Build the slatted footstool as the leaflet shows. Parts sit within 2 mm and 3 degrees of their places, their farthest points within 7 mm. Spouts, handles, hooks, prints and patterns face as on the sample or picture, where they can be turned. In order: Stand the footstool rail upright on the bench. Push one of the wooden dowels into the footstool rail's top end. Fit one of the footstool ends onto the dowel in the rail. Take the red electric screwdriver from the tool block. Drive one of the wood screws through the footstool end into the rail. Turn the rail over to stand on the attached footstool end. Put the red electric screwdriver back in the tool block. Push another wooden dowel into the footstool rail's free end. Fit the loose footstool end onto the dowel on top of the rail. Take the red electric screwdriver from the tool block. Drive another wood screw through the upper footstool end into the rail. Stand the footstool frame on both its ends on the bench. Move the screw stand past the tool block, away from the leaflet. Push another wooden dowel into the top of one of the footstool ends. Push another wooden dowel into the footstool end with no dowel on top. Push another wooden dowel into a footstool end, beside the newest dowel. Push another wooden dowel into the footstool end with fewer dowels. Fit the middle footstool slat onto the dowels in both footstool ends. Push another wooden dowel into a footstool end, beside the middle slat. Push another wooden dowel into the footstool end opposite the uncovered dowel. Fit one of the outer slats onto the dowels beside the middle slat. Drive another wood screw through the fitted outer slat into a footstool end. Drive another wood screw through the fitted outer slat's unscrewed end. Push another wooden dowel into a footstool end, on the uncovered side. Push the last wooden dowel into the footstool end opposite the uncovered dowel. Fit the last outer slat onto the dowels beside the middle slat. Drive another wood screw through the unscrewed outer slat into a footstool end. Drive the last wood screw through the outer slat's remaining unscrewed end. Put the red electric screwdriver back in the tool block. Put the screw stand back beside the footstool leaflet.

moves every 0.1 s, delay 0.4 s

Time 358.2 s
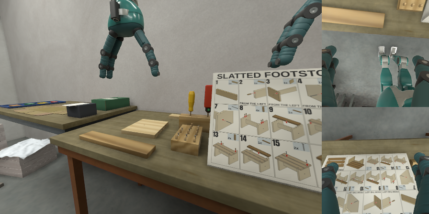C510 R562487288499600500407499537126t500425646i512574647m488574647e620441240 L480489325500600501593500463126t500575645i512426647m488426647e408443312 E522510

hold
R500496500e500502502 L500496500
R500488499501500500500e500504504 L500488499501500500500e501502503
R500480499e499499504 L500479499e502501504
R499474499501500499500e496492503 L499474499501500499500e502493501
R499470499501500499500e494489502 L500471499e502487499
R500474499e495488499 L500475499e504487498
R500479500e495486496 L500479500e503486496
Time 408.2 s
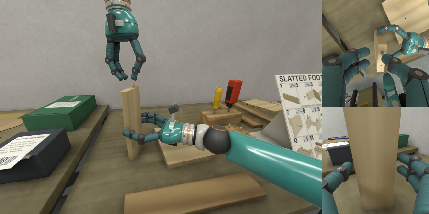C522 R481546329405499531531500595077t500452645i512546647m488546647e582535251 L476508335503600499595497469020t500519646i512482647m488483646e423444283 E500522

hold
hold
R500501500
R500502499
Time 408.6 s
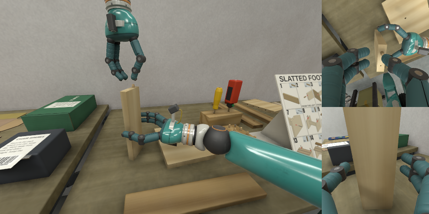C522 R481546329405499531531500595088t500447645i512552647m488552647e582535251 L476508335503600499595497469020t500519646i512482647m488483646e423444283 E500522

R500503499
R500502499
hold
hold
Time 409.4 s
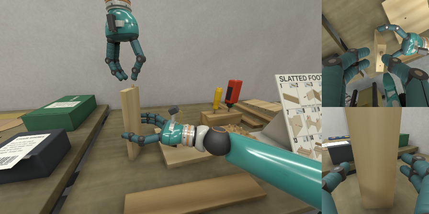C522 R481547328405499532532500595088t500447645i512552647m488552647e582536251 L476508335503600499595497469020t500519646i512482647m488483646e423444283 E500522

R521496493 L493488496498509497500
R527488491501499499500 L491491495497514496500
R528481490502499498500 L491497494497516496500
R519486493 L494499497498510497500
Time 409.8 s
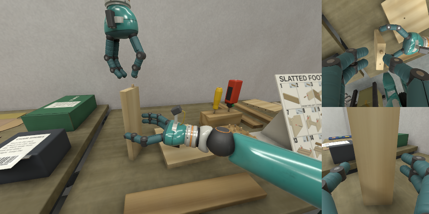C522 R484546327405499532532500595088t500447645i512552647m488552647e584536250 L476506335504600499594496467030t500524646i512477647m488477647e422444283 E500522

L498500499
hold
hold
hold
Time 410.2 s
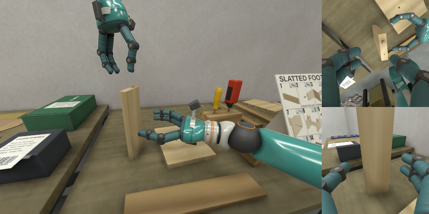C522 R495541324405500531531497595088t500447645i512552647m488552647e595533246 L472503333509599494586489450049t500534646i512468647m488468646e418444281 E500522

hold
L500499499
R500500500
L500499500
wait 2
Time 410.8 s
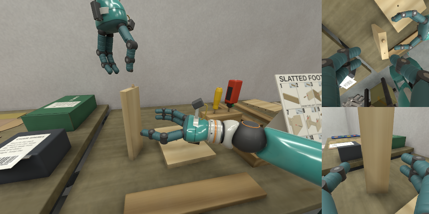C522 R496540323405500531531497595088t500447645i512552647m488552647e596533245 L472503333509599493585489449050t500534646i512467647m488467646e418444281 E500522

R501497499504500497500t500508500i500496500m500496500 L498500499499504500500
R502493499507500495500t500516500i500488500m500488500 L495500497498508499500
R503491498508499494500t500514500 L494501497498510498500
R502492497508499493500t500508500i500488500m500488500e513486507 L494501497498511498500
R501490497511499491500i500490500m500490500e515482510 L492501496497513498500
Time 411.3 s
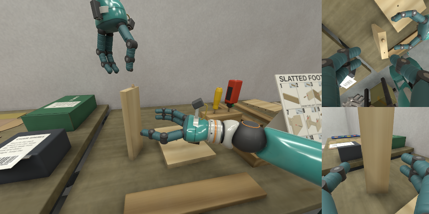C522 R496540323405500531531497595088t500447645i512552647m488552647e596533245 L472502333509599493586489449050t500534646i512467647m488467646e417444281 E500522

R500488497513498490500t500503500i500495500m500495500 L490501494496516497500
R499489496515498488500t500504500i500495500m500495500 L489502493495518497500
R499489497515498488500t500501500i500499500m500499500 L490501493496518496500
R499489497515498488500t500509499i500492499m500492499 L490501494496518496500
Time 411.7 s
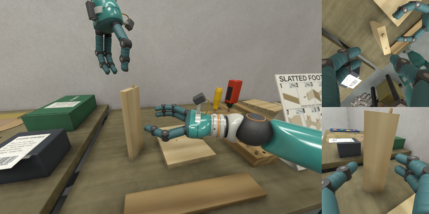C522 R497537322405505530529484594062t500461645i512541647m488541647e601529247 L470503331510599489577485438050t500534646i512467647m488467646e416445281 E500522

R498490497515498488500t500502500i500499500m500499500 L489502494496519497500
R497490497515498488500t500510499i500492499m500492499 L490502493496519497500
R497490497514498489500t500498500i500502500m500502500e509458520 L491502493496517497500
R498491497512498490500 L492501495497513497500
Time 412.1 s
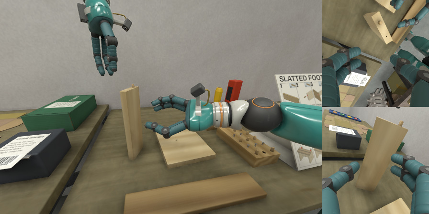C522 R496532321406515530522460589053t500464645i512534647m488534647e607519253 L466503328511597480558478422050t500534646i512467647m488467646e414448281 E500522

R499492498511498491500 L494501497497509498500
R498493497510497491500e500464515 L496501498498506499500
R498492497511496491500e500489505
R498491498512497490500e500505498 L500500500500501500500
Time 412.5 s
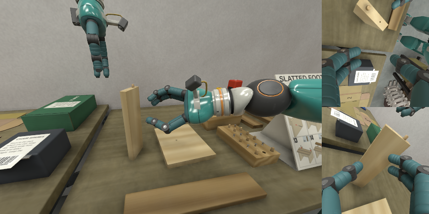C522 R495528319408524532511438578042t500470645i512529646m488529646e611504260 L461504325509596472534470411050t500534646i512467647m488467646e413450281 E500522

R498491498513497489500e499505499
R497489497514496488500e498497502 L500499500
R497491497513495488500e498492505
R497489497514494488500
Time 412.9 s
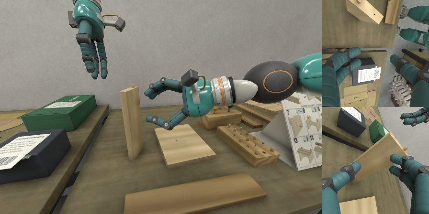C522 R494525318411531532498425566049t500466645i512533646m488533646e612490266 L459504324508594468524467409050t500534646i512467647m488467646e413451281 E500522

R497490497514494488500
R497490497513494488500
R497490497512493487500
R497490497512493487500
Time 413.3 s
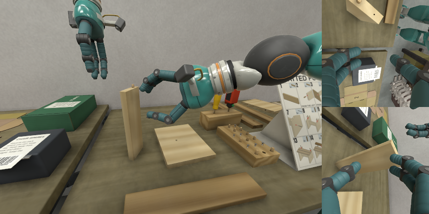C522 R493521317415539535481415550049t500466645i512533646m488533646e612490267 L459504324508594468524467409050t500534646i512467647m488467646e413451281 E500522

R497490497513492487500 L500500500
R497490496512492488500
R497489497511492488500
R497490497511492487500
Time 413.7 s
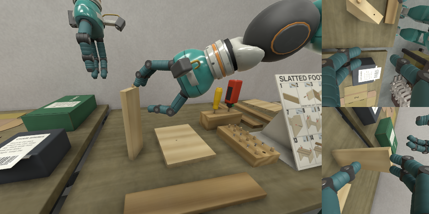C522 R492517316419547535461413530049t500466645i512533646m488533646e610483270 L459504324508594468524467409050t500534646i512467647m488467646e413451281 E500522

R496491496511491487500
R496491496511491487500
R496492496511491488500
R496492495511490488500
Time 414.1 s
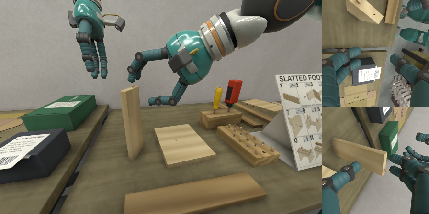C522 R491512314425555536443418508049t500466645i512533646m488533646e607473273 L459504324508594468524467409050t500534646i512467647m488467646e413451281 E500522

R496493495510490487500
R495493495510489487500
R494494495509489488500
R495494495509490488500
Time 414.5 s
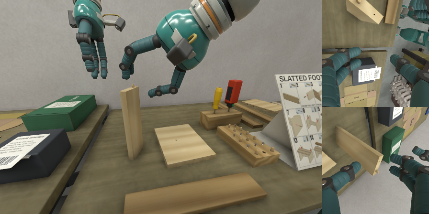C522 R489509312431563537429431486049t500466645i512533646m488533646e603464276 L459504324508594468524467409050t500534646i512467647m488467646e413451281 E500522

R495495494509489487500
R494496493508488487500e484480503
R494496493508488487500e484480503
R494497493508488488500e483483502
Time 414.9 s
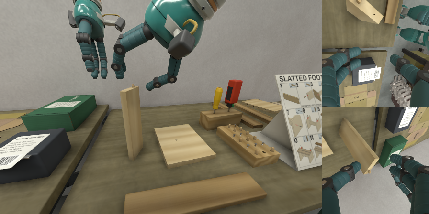C522 R487506310438570536422449465049t500466645i512533646m488533646e598456278 L459504324508594468524467409050t500534646i512467647m488467646e413451281 E500522

R494499493507488488500
R493498493507488488500
R493500493506487487500
R493499492506487487500
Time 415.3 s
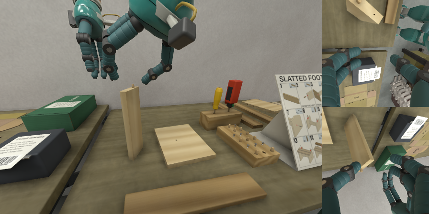C522 R485504307446576536422470446049t500466645i512533646m488533646e591448280 L459504324508595468524467409050t500534646i512467647m488467646e413451281 E500522

R492499492506487488500
R492499492506487488500
R493499492506487487500
R493500492505487488500
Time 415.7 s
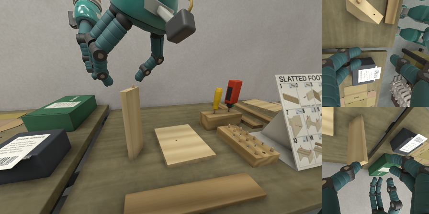C522 R483505304454582535430491429049t500466645i512533646m488533646e583443281 L459504324508594468524467409050t500534646i512467647m488467646e413451281 E500522

R493500492505486488500
R493500492505486488500
R493499492504486488500
R493500492504486488500
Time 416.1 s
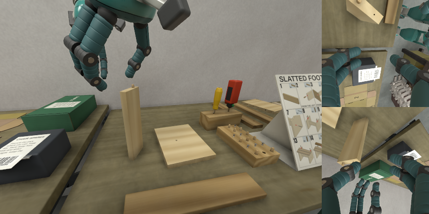C522 R480504300463586535445510417049t500466645i512533646m488533646e575438281 L459504324508594468524467409050t500534646i512467647m488467646e413451281 E500522

R493500492503486488500
R492500492503485488500
R492499493502485488500e479492496
R493499493502486488500
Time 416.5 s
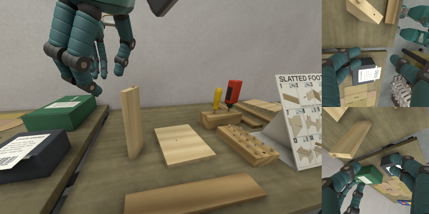C522 R477504297472590534467524409049t500466645i512533646m488533646e566434281 L459504324508594468524467409050t500534646i512467647m488467646e413451281 E500522

R493499492501486489500
R493501492501485488500
R494500493501487490500
R495499495501491493500
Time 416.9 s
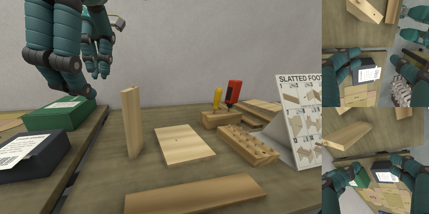C522 R474505294481593533493532406049t500466645i512533646m488533646e558431280 L459504324508594468524467409050t500534646i512467647m488467646e413451281 E500522

R497500497501495496500
hold
hold
R501499501500500500500
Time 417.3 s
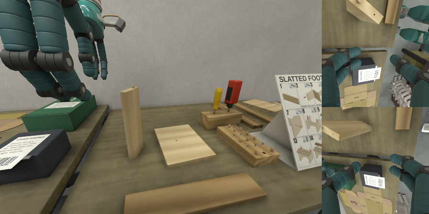C522 R471505290490594532519533407049t500466645i512533646m488533646e550430279 L459504324508594468524467409050t500534646i512467647m488467646e413451281 E500522

hold
R500500500
B501498500
B505494500
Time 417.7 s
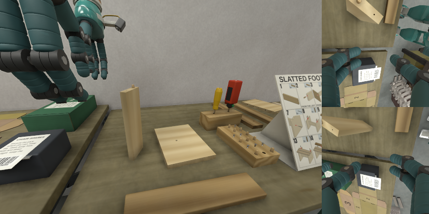C522 R470505289492594532524533409049t500466645i512533646m488533646e548430278 L459504324508594468524467409050t500534646i512467647m488467646e413451281 E500522

B509488500
B513483500
B516479500
B519474500
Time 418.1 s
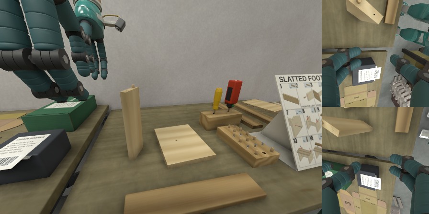C522 R471505289492594532524533409049t500466645i512533646m488533646e548430278 L459504324508594468524467409050t500534646i512467647m488467646e413451281 E500522

B521471500
B524468500
B526466500
B527464500
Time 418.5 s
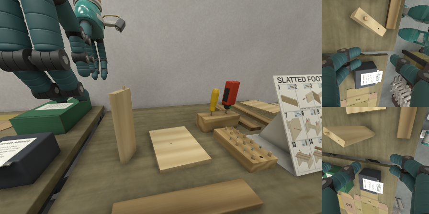C522 R471505289492594532524533409049t500466645i512533646m488533646e548430278 L459504324508594468524467409050t500534646i512467647m488467646e413451281 E500522

B527463500
B527463499
B527464499
B526466500
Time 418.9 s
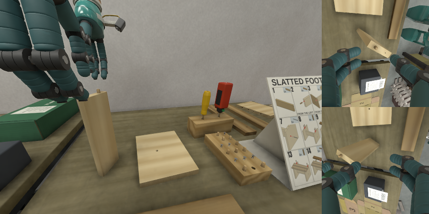C522 R471505289492594532524533409049t500466645i512533646m488533646e548430278 L459504324508595468524467409050t500534646i512467647m488467646e413451281 E500522

B524468500
B521472500
B518475500
B515479500
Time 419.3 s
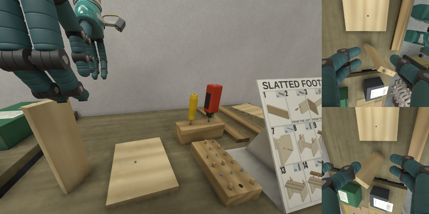C522 R471505289492594532524533409049t500466645i512533646m488533646e548430278 L459504324508595468524467409050t500534646i512467647m488467646e413451281 E500522

B512483500
B509488500
B505494500
hold
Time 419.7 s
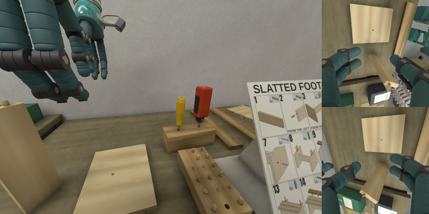C522 R471505289492594532524533409049t500466645i512533646m488533646e548430278 L459504324508594468524467409050t500534646i512467647m488467646e413451281 E500522

hold
hold
hold
hold
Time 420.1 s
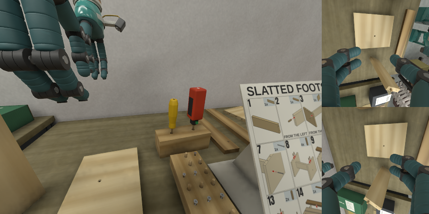C522 R471505289492594532524533409049t500466645i512533646m488533646e547430278 L459504324508594468524467409050t500534646i512467647m488467646e413451281 E500522

hold
hold
R500511498 L500511500
R501523496 L501524500
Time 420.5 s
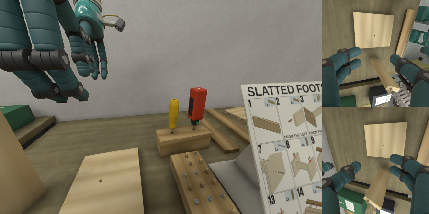C522 R471505289492594532524533409049t500466645i512533646m488533646e548430278 L459504324508594468524467409050t500534646i512467647m488467646e413451281 E500522

R501536495 L501536500
R500543494 L500543500
R500547492e488522506 L500547499
R500546492e488522505 L501547500
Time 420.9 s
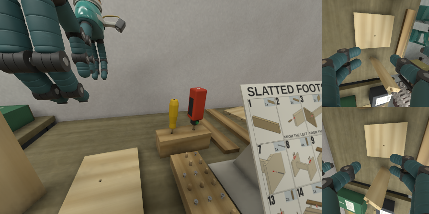C522 R471506289492594532524533409049t500466645i512533646m488533646e547431279 L459506324508595468524467409050t500534646i512467647m488467646e413452281 E500522

R501546493e488525505 L501546500
R502548492e489528505 L501548500
R501547493e488529504 L501548500
R500545493 L501546500501500499500
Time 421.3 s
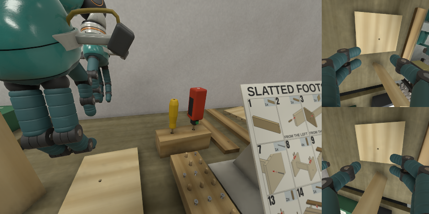C522 R471524286492594532524533409049t500466645i512533646m488533646e544439282 L460524324508594468524467409050t500534646i512467647m488467646e412461282 E500522

R501538494 L501538500
R501527495 L500527500
R501514497 L500514500
R500505499 L500506500
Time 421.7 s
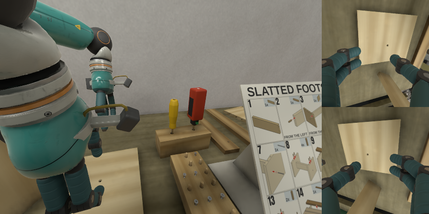C522 R471542283492594532524533409049t500466645i512533646m488533646e538451283 L460542324508594468524467409050t500534646i512467647m488467646e414472283 E500522

hold
R500500500
R500501500 L500501499
R500507499 L500507499
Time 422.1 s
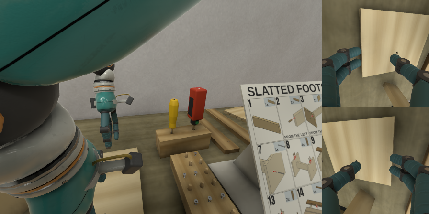C522 R471557281492594532524533409049t500466645i512533646m488533646e535460284 L460557324508594468524467409050t500534646i512467647m488467646e416479284 E500522

R500513498 L500513499
R500517498499500500500 L500518499
R499518499 L500518499
R500516500 L500516499
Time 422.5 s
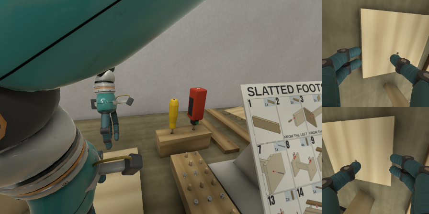C522 R471557281492594532524533409049t500466645i512533646m488533646e535460284 L460557324508595469524467408050t500534646i512467647m488467646e416479284 E500522

R500512500 L500512500
R500508499 L500508500
R500506499 L500506500
R500504500
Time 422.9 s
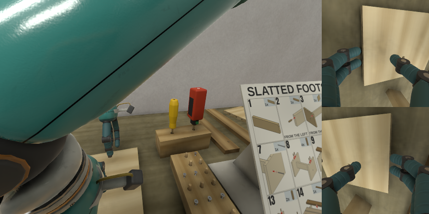C522 R471565280492595531524532408049t500466645i512533646m488533646e534465284 L460565323508595468524467409050t500534646i512467647m488467646e417483283 E500522

L500501500
hold
hold
R500499502 L500500499
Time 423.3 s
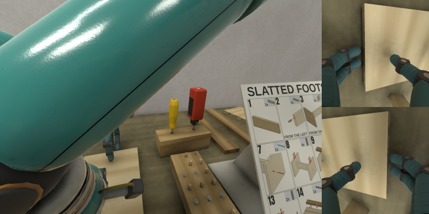C522 R471568280492595531524532408049t500466645i512533646m488533646e533468284 L460568323508595468524467409050t500534646i512467647m488467646e419486283 E500522

R499499505 L501500496
R498500506 L502500494
R498500506 L502500493
R498500507 L502500493
R499500509 L502500492
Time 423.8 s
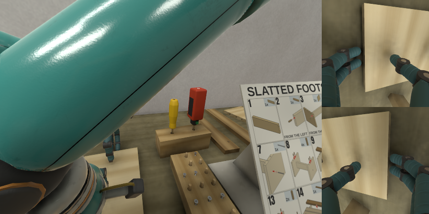C522 R471568281492595531524532408049t500466645i512533646m488533646e533469284 L460568323508595469524467409050t500534646i512467647m488467646e418486283 E500522

R499500509i500497500m500497500 L502501491
R498500509t500500501i500494500m500494500 L502502491i500506500m500506500
R498500510i500492500m500492500 L503502491i500509499m500509500
R498501511i500490500m500490500 L503502490i500511499m500511500
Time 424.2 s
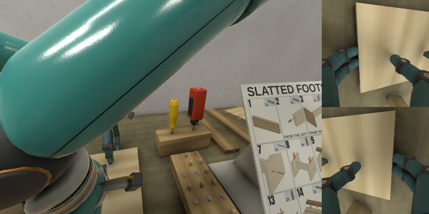C522 R470568283492595530524531408053t500466645i512537647m488537647e534469284 L461568321508595469524468408054t500534646i512463647m488463647e416485283 E500522

R499501512i500488500m500488500 L503503490i500513498m500514499
R499500512i500485499m500485499 L503503489i500516499m500516499
R499499512i500482499m500482499 L503503489i500518498m500519498
R499499513i500480498m500480498 L504503489i500521498m500521498
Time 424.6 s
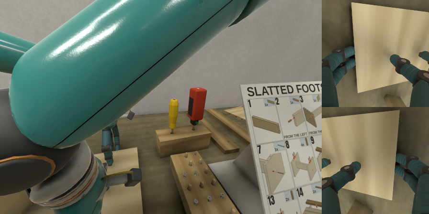C522 R470568284492595529524530408058t500466646i512541647m488541647e534469284 L461568320508595471524470408059t500534646i512458647m488458647e415484282 E500522

Ri500478498m500479498 L504503489i500523497m500523497
R499499513i500476497m500477497 Li500525497m500525497
Ri500475496m500475496 Li500527496m500527496
Ri500473496m500473496 Li500528496m500529496
